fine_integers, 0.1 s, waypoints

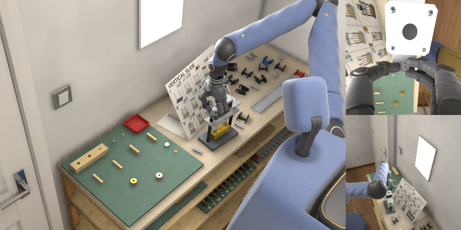R 561 -266 1051, -3 0 -100, -100 9 3, 10, tips 0 -18 158, 15 14 160, -15 16 160. Base. Camera -219 916 2334, 47 -56 -68, -73 -69 6
56119,-26633,105106,20996,-23002,-301,1038,0,-1789,15806,1517,1445,16036,-1517,1553,16024,0,0,0

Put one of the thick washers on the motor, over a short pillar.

56099,-26579,104958,20995,-23005,-311,1722,0,-2189,15806,1517,1845,16036,-1517,1952,16024,-2,-2,1
